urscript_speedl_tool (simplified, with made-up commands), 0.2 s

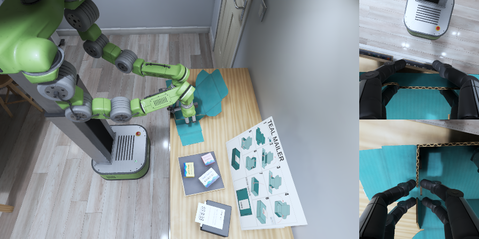R 50 969 581, 12 99 3, -22 0 98, 6, tips 19 -12 147, 18 10 147, -18 12 147, -18 -13 147. L -60 994 699, -24 97 -6, -23 0 97, 45, tips 19 30 146, 18 -31 147, -18 -30 147, -18 30 147. Base. Camera 1867, 0 86 51, 100 1 0

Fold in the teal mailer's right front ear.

right: speedl(in_tool([0.000, 0.000, 0.000, 0.00, 0.00, 0.00]), a=5)
right: rq_move(255)
right: set_thumb([0.000, 0.014, 0.000])
right: set_index([0.000, -0.008, 0.000])
right: set_middle([0.000, -0.017, 0.000])
right: set_ring([0.000, 0.015, 0.001])
left: speedl(in_tool([0.000, 0.000, 0.000, 0.00, 0.00, 0.00]), a=5)
left: rq_move(165)
left: set_thumb([0.000, 0.000, 0.000])
left: set_index([0.000, 0.005, -0.003])
left: set_middle([0.000, 0.000, 0.000])
left: set_ring([0.000, 0.000, 0.000])
set_base([0.000, 0.000, 0.00])
